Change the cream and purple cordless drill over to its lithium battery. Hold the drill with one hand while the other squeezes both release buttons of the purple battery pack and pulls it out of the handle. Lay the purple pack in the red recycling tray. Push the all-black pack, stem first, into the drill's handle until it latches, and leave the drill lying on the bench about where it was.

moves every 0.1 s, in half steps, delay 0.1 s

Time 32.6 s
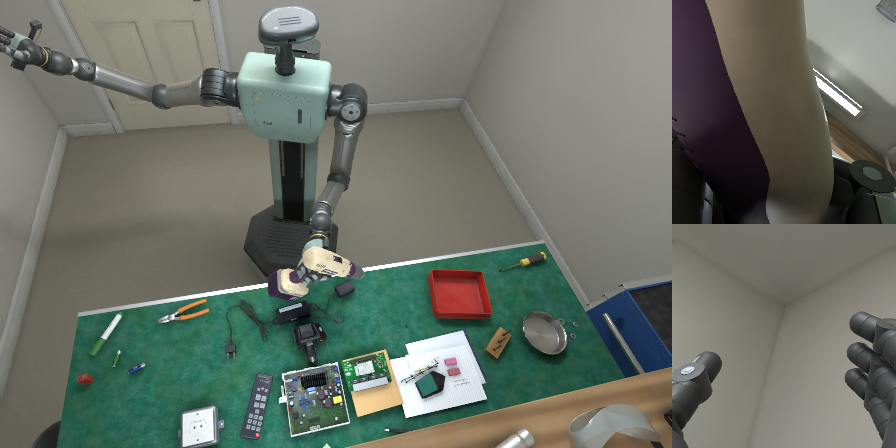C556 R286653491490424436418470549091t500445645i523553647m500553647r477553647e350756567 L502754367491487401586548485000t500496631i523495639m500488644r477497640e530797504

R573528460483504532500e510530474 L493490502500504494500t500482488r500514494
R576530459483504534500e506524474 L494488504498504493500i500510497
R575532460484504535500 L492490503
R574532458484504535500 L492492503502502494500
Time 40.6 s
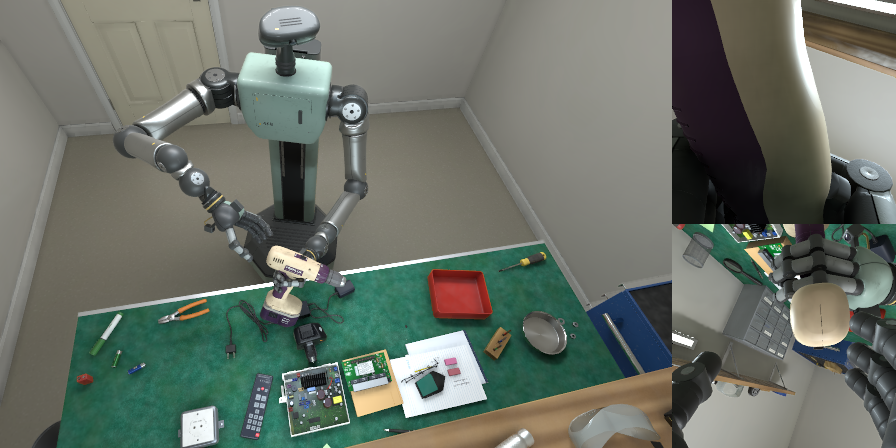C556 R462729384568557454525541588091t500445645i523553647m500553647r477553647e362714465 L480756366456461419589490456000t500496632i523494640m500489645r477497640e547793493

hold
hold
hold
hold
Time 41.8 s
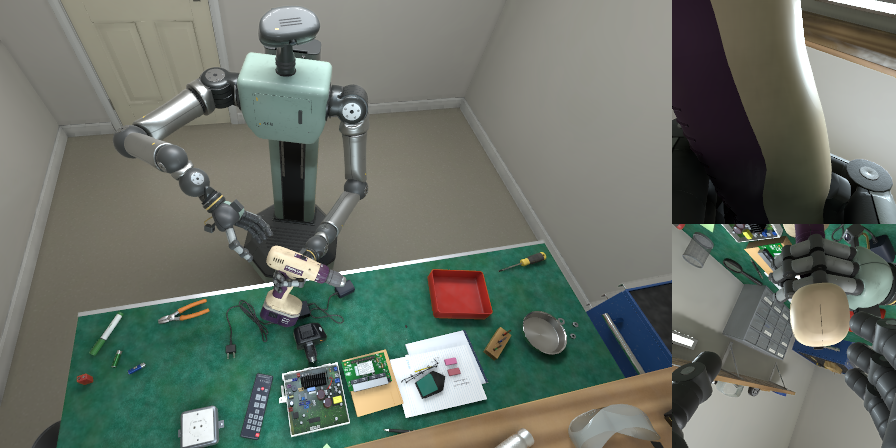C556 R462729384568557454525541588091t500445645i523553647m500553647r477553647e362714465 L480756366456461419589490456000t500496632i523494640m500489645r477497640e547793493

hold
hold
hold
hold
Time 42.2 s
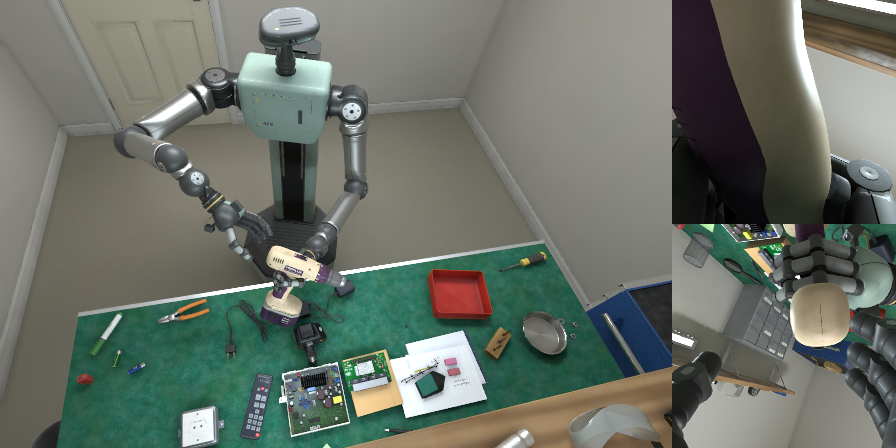C556 R462729384568557454525541588091t500445645i523553647m500553647r477553647e362714465 L480756366456461419589490456000t500496632i523494640m500489645r477497640e547793493

hold
hold
hold
hold
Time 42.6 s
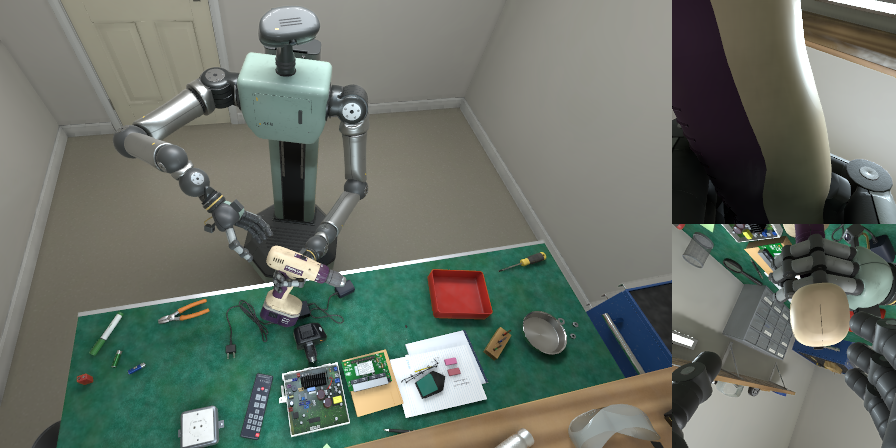C556 R462729384568557454525541588091t500445645i523553647m500553647r477553647e362714465 L480756366456461419589490456000t500496632i523494640m500489645r477497640e547793493

hold
hold
hold
hold
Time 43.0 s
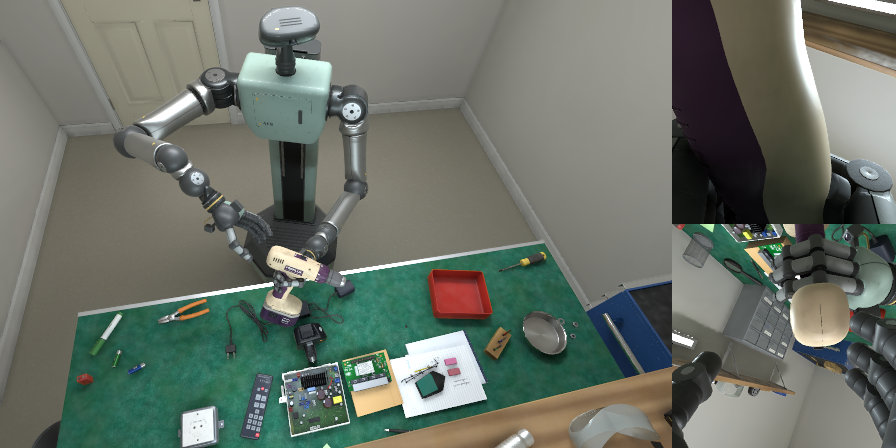C556 R462729384568557454525541588091t500445645i523553647m500553647r477553647e362714465 L480756366456461419589490456000t500496632i523494640m500489645r477497640e547793493

hold
hold
hold
hold
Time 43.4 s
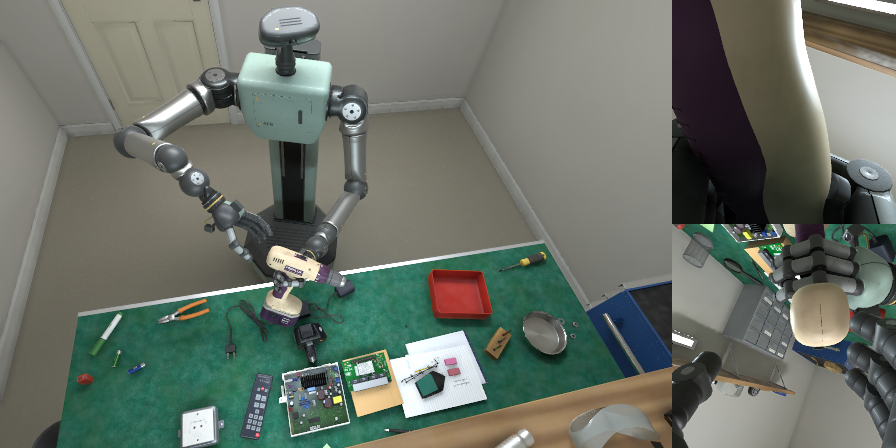C556 R462729384568557454525541588091t500445645i523553647m500553647r477553647e362714465 L480756366456461419589490456000t500496632i523494640m500489645r477497640e547793493

hold
hold
hold
R508504507500502496500 L510480497504502495500
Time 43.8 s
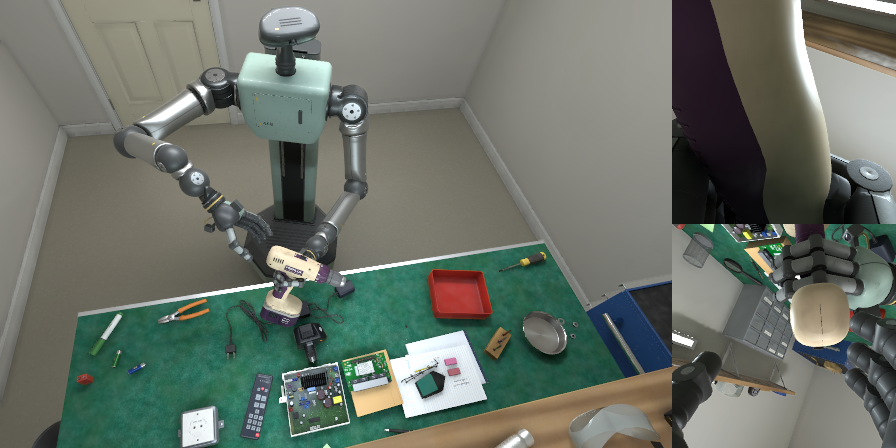C556 R462729384568557454525541588091t500445645i523553647m500553647r477553647e362714465 L480756366456461419589490456000t500496632i523494640m500489645r477497640e547793493

R516514508501504492500 L521472489505504493500
R528530511502506488500 L542460480504506489500
R541542511505508482500 L558450471507508488500
R551554513504510478500 L575442462509510487500
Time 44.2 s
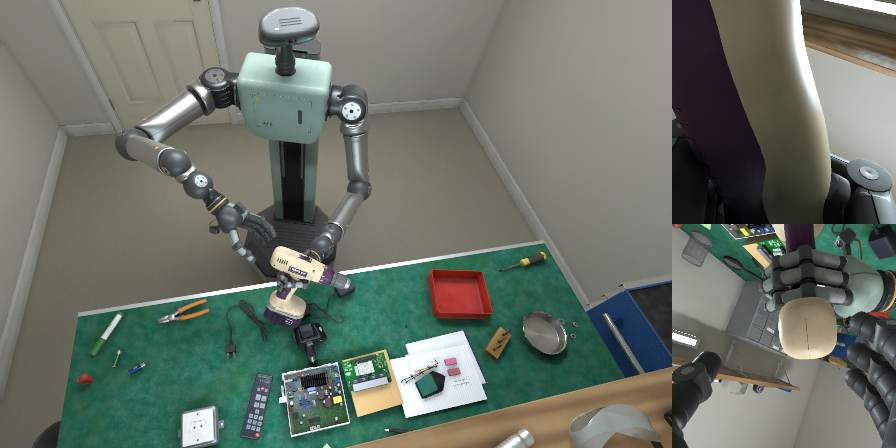C556 R467734385570552452531538587091t500445645i523553647m500553647r477553647e362722465 L486753363452463420588488453000t500496632i523494640m500489645r477497640e555790489

R556562515504512474500 L582434459508514484500
R557566518504512472500e513578511 L586430456509514482500
R557564520504512472500 L587430457511514483500
R556554522504510478500 L589432464512514485500
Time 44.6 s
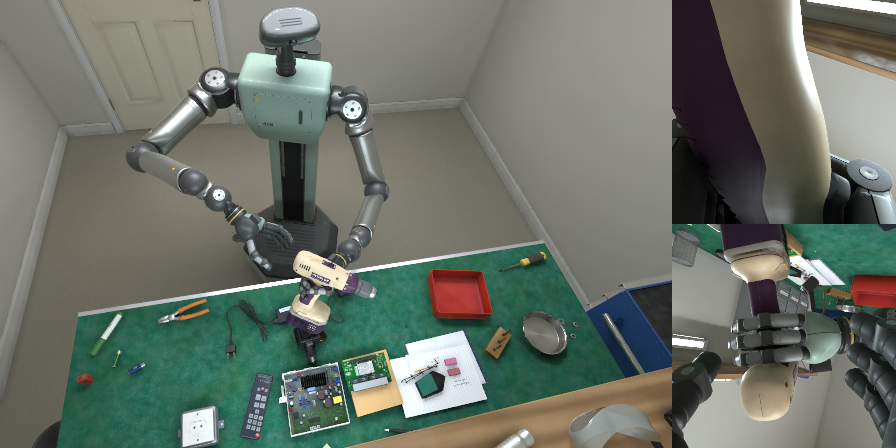C556 R480748387575540448545526585091t500445645i523553647m500553647r477553647e365738468 L503742353442471424581484444000t500496632i523494640m500489645r477497640e572778478

R558540522505508482500 L590436472512514485500
R560522527504506491500 L592440484517518485500
R563508531504504500500 L594444495518520486500
R566490528507504505500 L588460510520520486500
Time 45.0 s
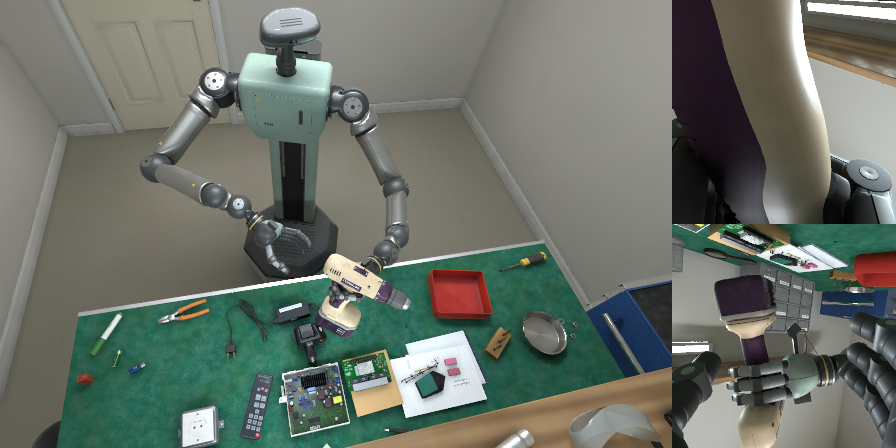C556 R493757391576535445552518583091t500445645i523553647m500553647r477553647e373747466 L523733347430482431572484432000t500496632i523494640m500489645r477497640e586761471

R567478521510504508500 L573482522519518484500
R570470508513506509500 L551514530515516482500
R571468495518510509500 L528538539509512482500
R573462483522512510500 L504566545505510481500
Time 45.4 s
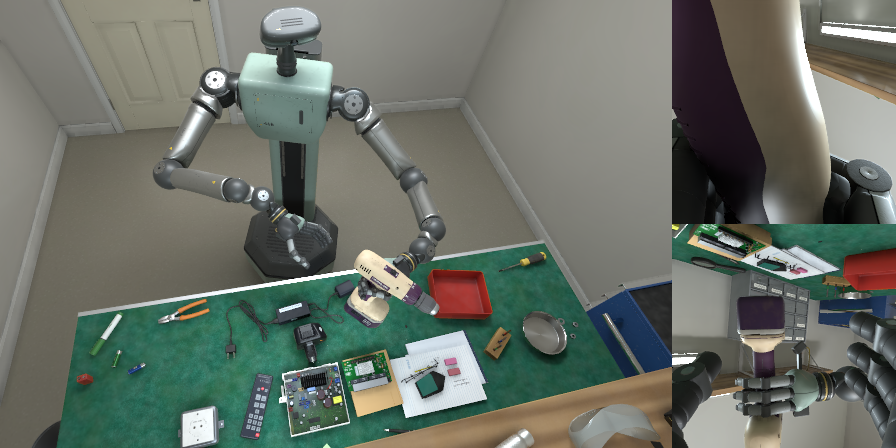C556 R509753393571544445555514583091t500445645i523553647m500553647r477553647e390740455 L539735351421494439561487422000t500496632i523494640m500489645r477497640e595751473

R573460477524512511500 L494578549503510482500
R569466477524512509500 L492578548500508483500
R560474483522512509500 L492574544501506481500
R547486488517510506500 L492568538502506484500
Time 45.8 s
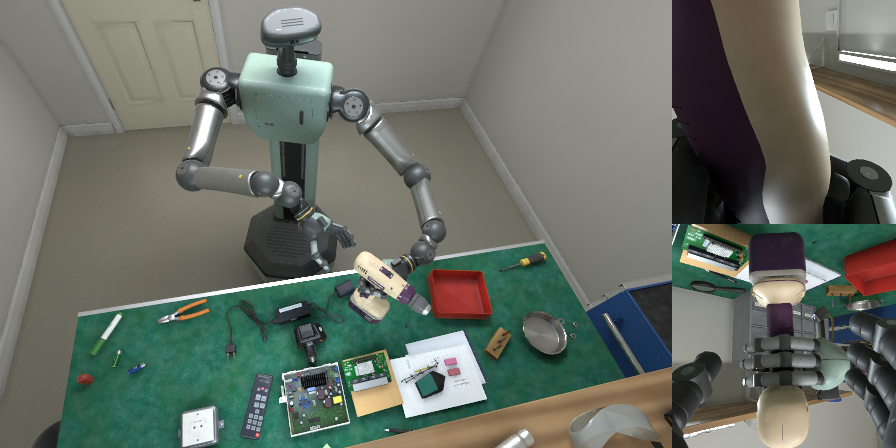C556 R525747387563559449561503579091t500445645i523553647m500553647r477553647e415726447 L539754360417501444555483418000t500496632i523494640m500489645r477497640e598755481

R530504494510508506500 L494560528501504485500
R511518498 L494546515
R499520502 L495532507
R494518504 L494520504
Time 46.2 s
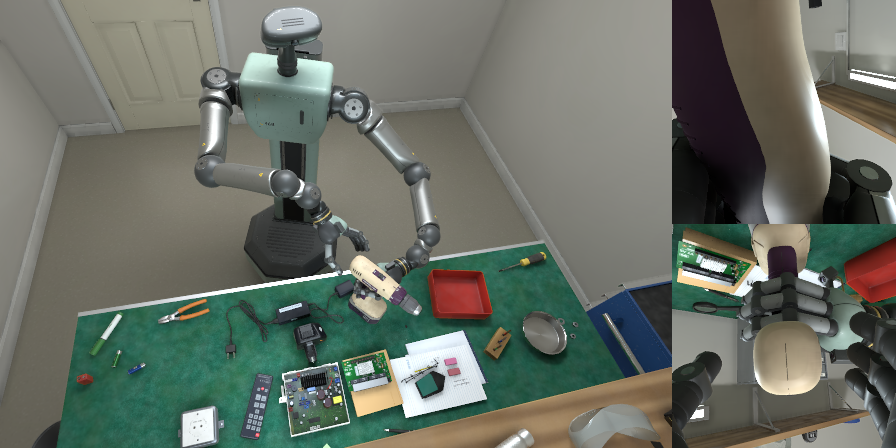C556 R532749385558565450565500576091t500445645i523553647m500553647r477553647e422724447 L538769365416504446553481417000t500496632i523494640m500489645r477497640e598758483

R496512505 L496506505
L498496506
hold
hold
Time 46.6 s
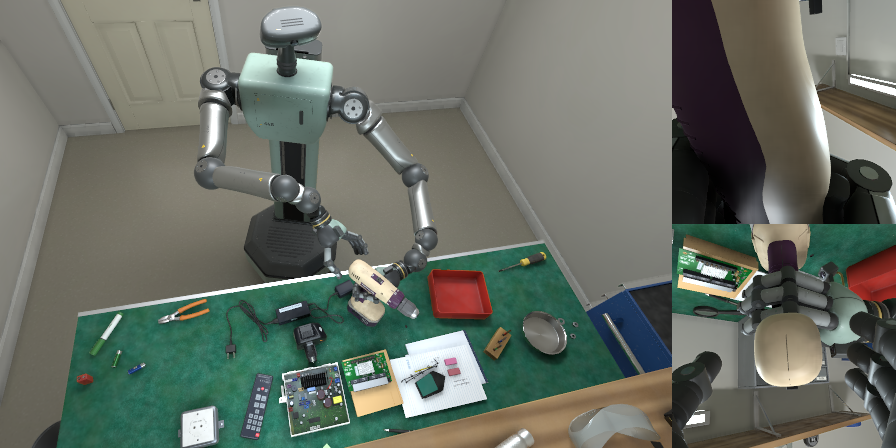C556 R532752385558564450565500576091t500445645i523553647m500553647r477553647e422725447 L538773365416504446553481417000t500496632i523494640m500489645r477497640e597758483

R496496505501500498500 L498486506502502490500
R496496505 Le492498486
hold
L495490507502500490500
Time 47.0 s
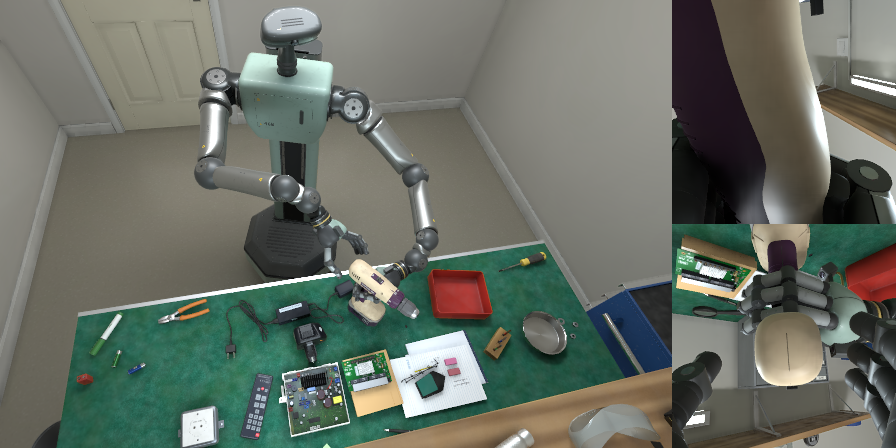C556 R532752385558564450565500576091t500445645i523553647m500553647r477553647e421726447 L538772365416505446552481417000t500496632i523494640m500489645r477497640e597758482

hold
hold
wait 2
R495496507 L496488505
R493494508 L493486506
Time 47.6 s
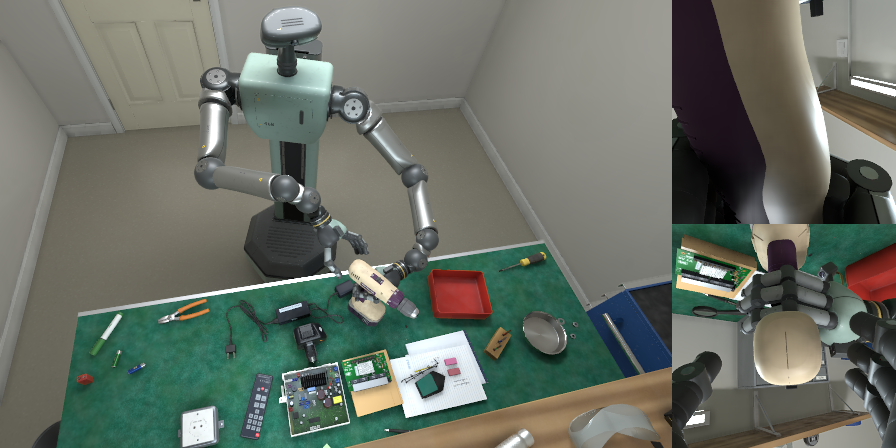C556 R532752385558564450565500576091t500445645i523553647m500553647r477553647e421726447 L538773365416506446552480417000t500496632i523494640m500489645r477497640e597758483

R492494505 L493486506
hold
hold
R498496506
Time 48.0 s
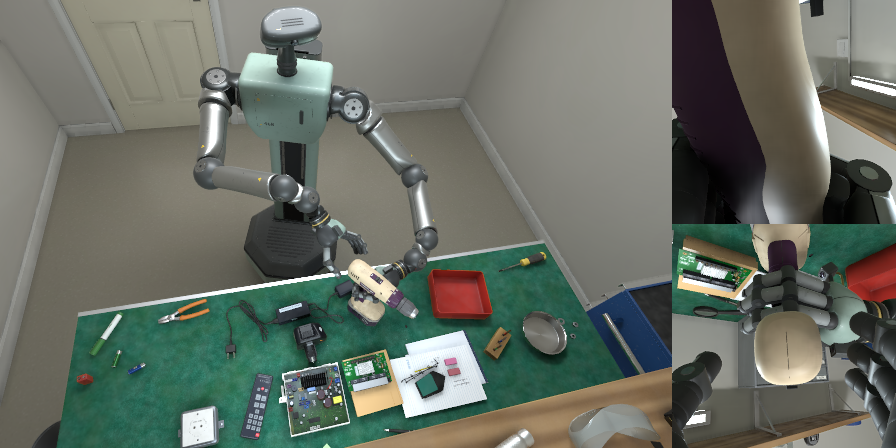C556 R531752385558564450565500576091t500445645i523553647m500553647r477553647e421726447 L538773365416506446552480417000t500496632i523494640m500489645r477497640e597759483

R498498506 L496492505
R497500507 L496496505
R495504507 L498502506
R496506505 L499504504
R498506506 L498508506
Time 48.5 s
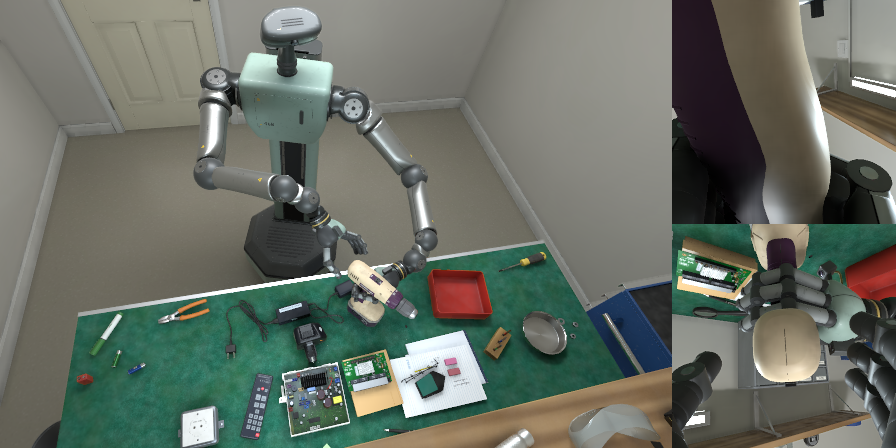C556 R531753385558564450565500576091t500445645i523553647m500553647r477553647e421727447 L538775365416506446552480417000t500496632i523494640m500489645r477497640e596759482

R498504506 L496514505498500499500t500487491i500508497m500516492r500510496
R499502504 L496512505t500495498i500503499m500506498r500503499
R502500501 L496504505t500501500i500499500m500499500r500499500
R507498498 L498504506
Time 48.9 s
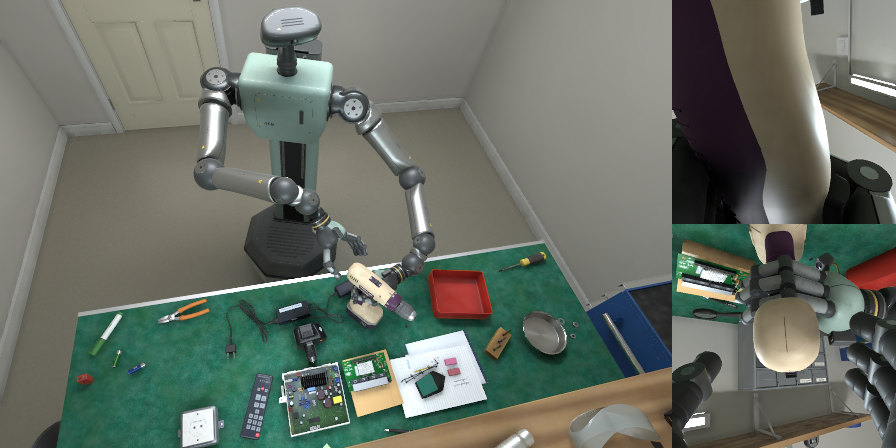C556 R531754385558564450565500576091t500445645i523553647m500553647r477553647e421727447 L537778365416503446552480417000t500496632i523492641m500488645r477495641e595760482

R513498494 Li500501500m500499500
R516498493 Lt500501500i500501500m500499500r500501500
R514498492499500502500 L502502505t500505502i500498500m500496500r500497500
R516496493 Lt500515507i500491502m500492500r500490502
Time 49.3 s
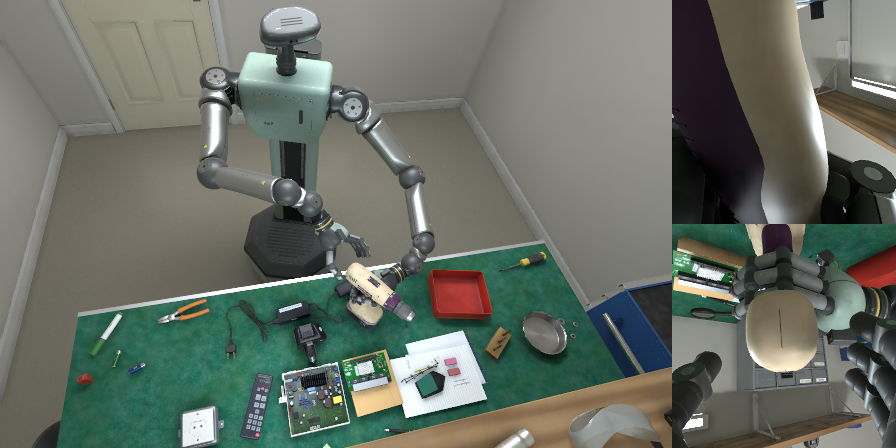C556 R534755383558564451565500576091t500445645i523553647m500553647r477553647e425726447 L537778365416504446552480417000t500499633i523489641m500487645r477493641e595760482

R516496493500500500500 Lt500527510i500483504m500488501r500482504
R513496494 Lt500533510i500480504m500489501r500479504
R510496495 Lt500526508i500487504m500497501r500486504
R506496496500500500500 L495504507t500520504i500494502m500497501r500488502
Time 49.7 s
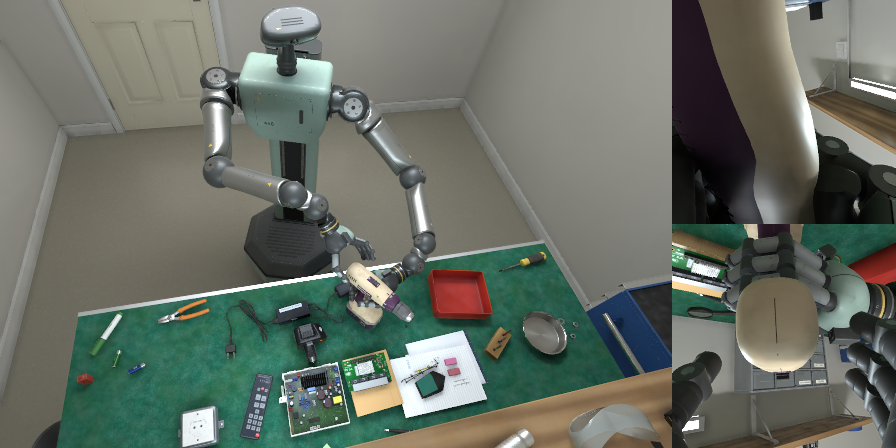C556 R538755381558565451565500576091t500445645i523553647m500553647r477553647e429724447 L538778365416505446552479417033t500526643i523470646m500475646r477473646e595760482

R503498497 Lt500509501i500498500m500495500r500495500
Lt500506500i500496500m500491501r500496500
R500500500 L499502502t500503499i500493500m500489500r500496500
Lt500504499i500490500m500488500r500493500
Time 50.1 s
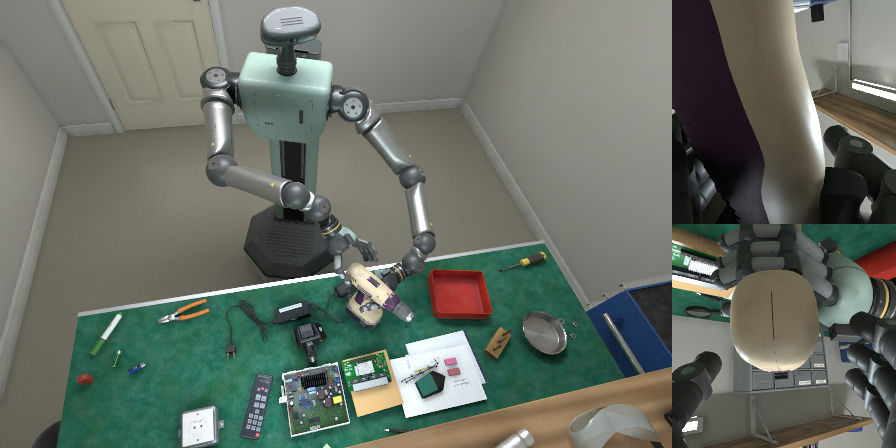C556 R539755380558565451565500576091t500445645i523553647m500553647r477553647e431724447 L537779365416505446552480417052t500540646i523465647m500469647r477466647e595760482

R499498502 L497500503t500506499i500489500m500488500r500490500
R499498502 Lt500509500i500489500m500488500r500489500
R499500502 Lt500509500i500490500m500490500r500490500
R500500500 L499498504i500495500
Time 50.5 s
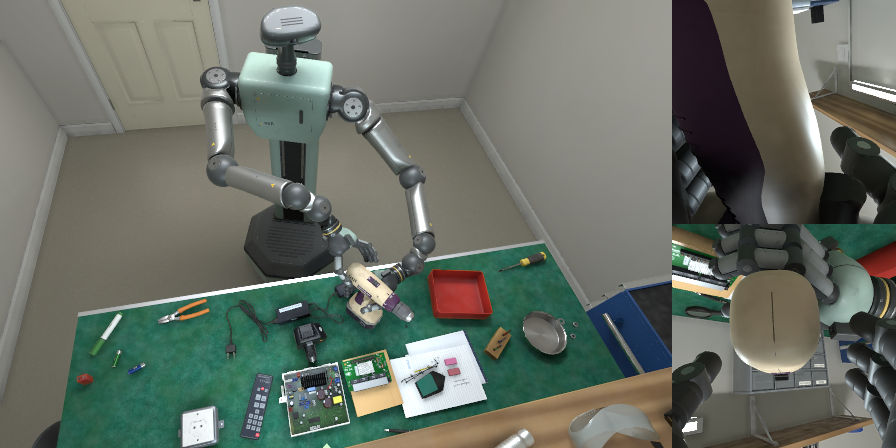C556 R539755380558565451565500576091t500445645i523553647m500553647r477553647e431724447 L537780365416505446552480417073t500546645i523453647m500455647r477455647e595760482

Li500499500
R499498502
R501500503
L497498503
